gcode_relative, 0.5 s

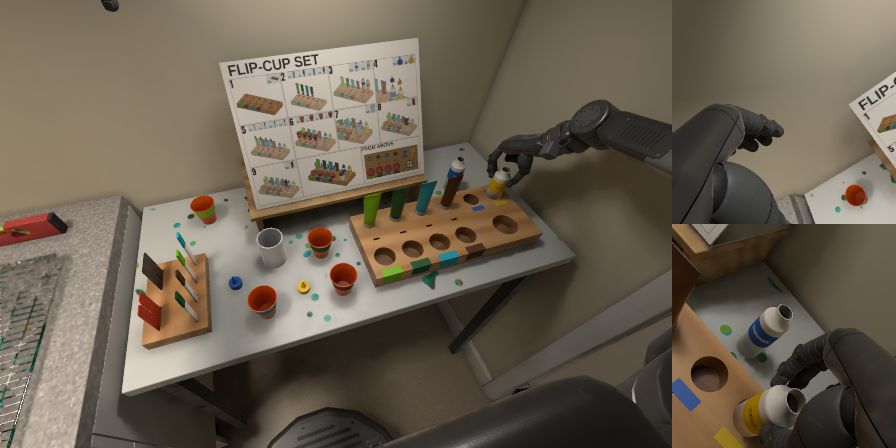R 499 -586 101, 0 0 -100, 96 29 0, 29, tips 15 23 125, 23 68 125, 6 67 126, -10 43 56, -22 42 51. L 583 91 513, 0 0 -100, -100 0 0, 96, tips 15 12 123, 21 -106 124, 4 -106 125, -13 -107 122, -28 -104 102. Base. Head -17 50. Camera 71 -26 616, 61 -19 -77, -29 -96 0

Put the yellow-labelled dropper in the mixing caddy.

T1 G91 G1 X0.5 Y-0.1 Z-7.8 A0.0 B0.0 C0.0 S13.8
